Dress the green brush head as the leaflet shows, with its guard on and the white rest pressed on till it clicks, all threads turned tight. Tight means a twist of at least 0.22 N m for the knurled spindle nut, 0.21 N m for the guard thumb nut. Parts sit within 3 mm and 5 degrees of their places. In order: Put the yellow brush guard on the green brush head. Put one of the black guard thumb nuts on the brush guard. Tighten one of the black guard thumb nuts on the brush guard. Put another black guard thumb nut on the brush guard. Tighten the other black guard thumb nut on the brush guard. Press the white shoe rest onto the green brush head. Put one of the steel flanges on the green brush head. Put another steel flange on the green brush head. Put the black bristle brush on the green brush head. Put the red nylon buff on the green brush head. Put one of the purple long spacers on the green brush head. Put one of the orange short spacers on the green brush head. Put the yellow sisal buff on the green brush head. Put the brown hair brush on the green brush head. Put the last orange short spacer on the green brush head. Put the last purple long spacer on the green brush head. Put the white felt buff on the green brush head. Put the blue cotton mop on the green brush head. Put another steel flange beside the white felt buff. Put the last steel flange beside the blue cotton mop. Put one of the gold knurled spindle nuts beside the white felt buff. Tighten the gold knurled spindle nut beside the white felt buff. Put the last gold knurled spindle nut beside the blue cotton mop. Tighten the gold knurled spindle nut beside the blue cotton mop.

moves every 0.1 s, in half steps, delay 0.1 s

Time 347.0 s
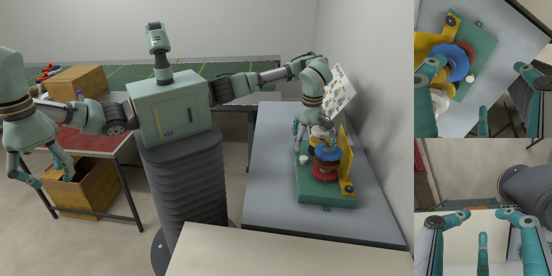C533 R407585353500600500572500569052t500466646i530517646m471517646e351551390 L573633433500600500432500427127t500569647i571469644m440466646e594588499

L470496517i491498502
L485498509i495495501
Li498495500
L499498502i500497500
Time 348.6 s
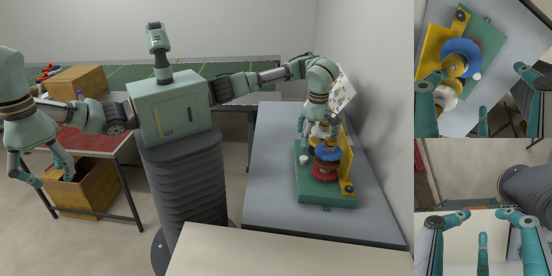C533 R407585354500600500572500569052t500466646i530517646m471517646e352551389 L581633436500600500433500426123t500569647i556455645m440466646e593589504

L475494477i509509500
L466494488i502510501
L454496499i498512502
L444496511i493512503
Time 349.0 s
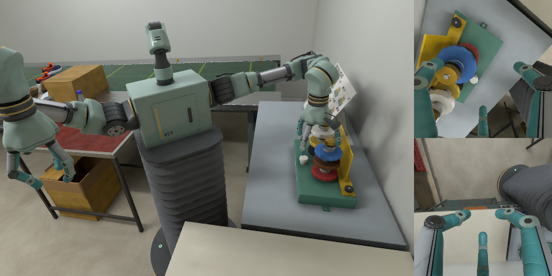C533 R407585353500600500572500569052t500466646i530517646m471517646e351551390 L578633432500600500432500426131t500569647i573461643m440466646e594587500

L446496528i489511504
L458496541i488508504
L491498542i491499502
L522498533i495494501
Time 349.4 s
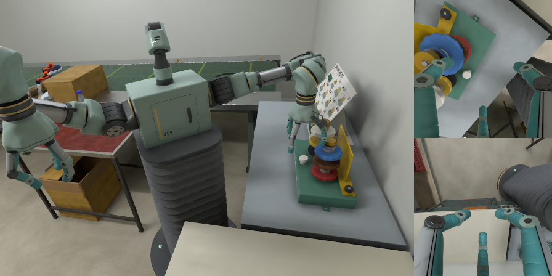C533 R406585354500600500572500569052t500466646i530517646m471517646e351551390 L570632436501600500432500427122t500569647i563473646m440466646e594588500

L546498517i498493500
L554498501
L546498489
L535500480i509496498
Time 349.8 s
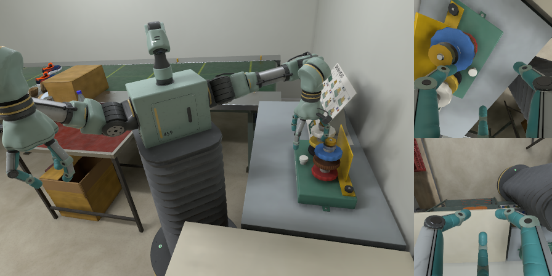C533 R406585354500600500572500569052t500466646i530517646m471517646e351551390 L576632440500600500432500427115t500569647i550468648m440466646e593590506

L524502474i515496497
L515500469i517496497
L503498468i520499497
L489496470i518505498
